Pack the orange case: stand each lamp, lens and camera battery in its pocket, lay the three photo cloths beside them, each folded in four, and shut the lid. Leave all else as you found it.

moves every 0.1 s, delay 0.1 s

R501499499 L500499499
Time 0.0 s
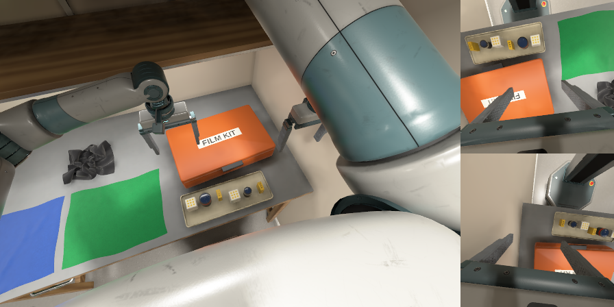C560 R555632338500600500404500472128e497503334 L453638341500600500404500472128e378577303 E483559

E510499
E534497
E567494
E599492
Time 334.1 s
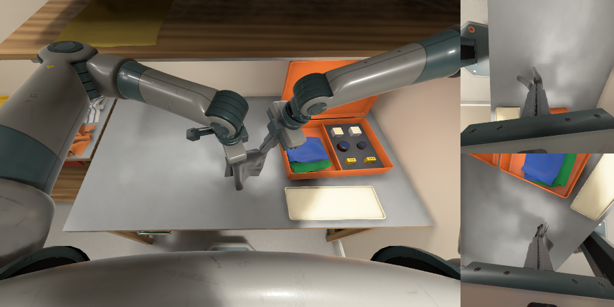C559 R526634337476596511528518406002e619534321 L500634330505598519472483594001e416562342 E500558

R503497500501501500500 L502497500501501500500
R506495502502502500500 L505495503502502500500
R513490504504503500500 L512490507504503501500
R519485507506505499500 L518485511506504501500
R524481509508506499500 L523481515507506501500
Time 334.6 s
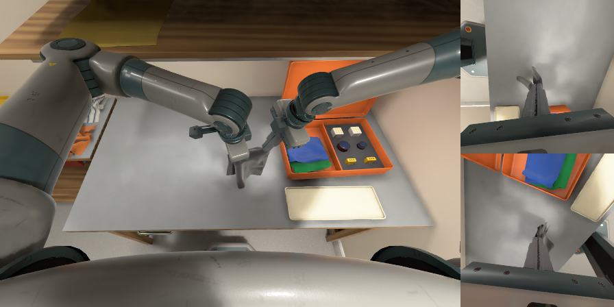C559 R529632338476596514525520405002e621534319 L503632331506597522474480595001e418561342 E500558

R527479511508507500500 L526480517508507501500
R529480511508507500500 L527479518509507501500
R530481511508507500500 L528480517509506501500
R533484511509506500500 L531483516509506501500
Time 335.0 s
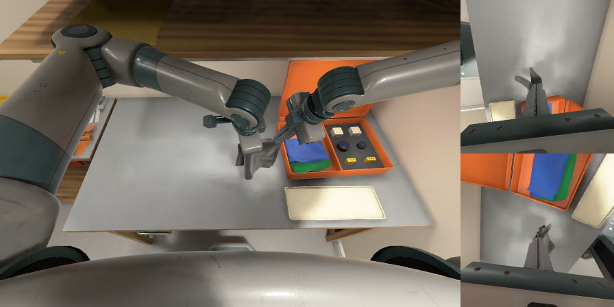C559 R539626342478594525518529406002e630532312 L512626337506595530482471594002e426555344 E500558

R535488511508505500500e528499469 L533488515508505501500
R538492510508504500500 L536492513508504501500
R539495510507504500500 L537495512508503501500
R540498508507503500500 L539497511507503501500
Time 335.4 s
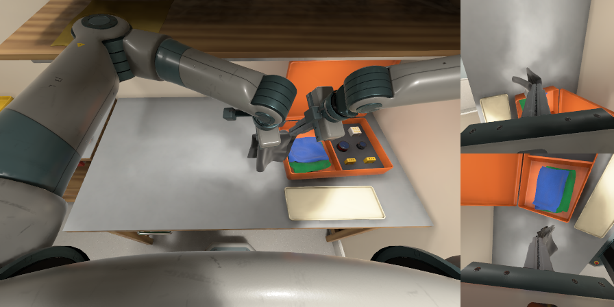C559 R549622346479592534513537408002e640531300 L522622342507592538487463592002e438552345 E500558

R540498509507503500500 L540498511507502500500
R540498509508503500500 L539499511507502500500
R540498509507503500500 L539499511508502500500e538496495
R539499508507503500500 L538499511508503501500e540496493
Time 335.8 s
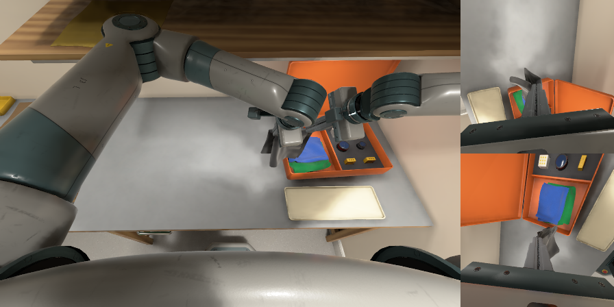C559 R563622349480588542510544411002e649535286 L536622346508589545490456589002e451551344 E500558

R540498508507502500500e520517458 L539498511508503501500
R541498509508502500500e518516458 L539498511507502500500
R541498510508503500500e516516459 L539499511507502500500
R538499510508503501500e512513463 L537500512507502500500
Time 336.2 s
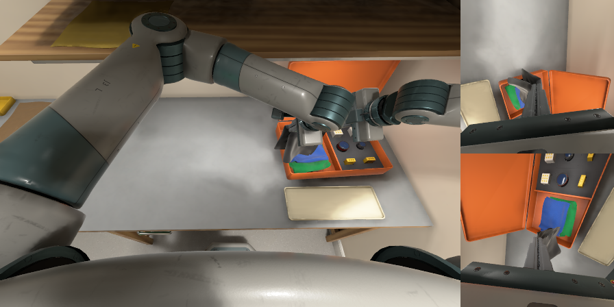C559 R577622352480585549507551415002e656541271 L550622350508585552493448585001e465550341 E500558

R535500512507502501500 L534501514508502500500
R528503516507502500500 L527503518508501500500
R522506521507501500500 L521506521508501500500
R516509525508501500500 L515509526508501500500
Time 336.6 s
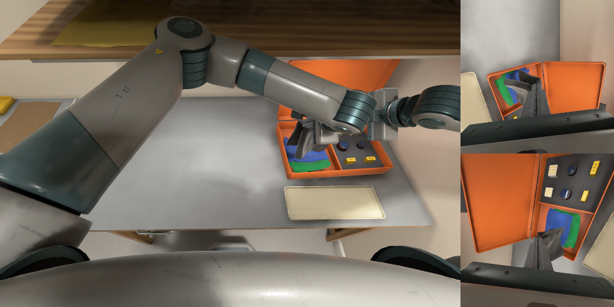C559 R590622358481579558505559420002e660544260 L563622356509580560495440580001e476550337 E500558

R513510527508501500500 L511511529508501500500
R511510528508501500500 L509512529508500500500
R509510528507500500500 L508511528508500500500
R507510527507500500500 L507510527507500500500
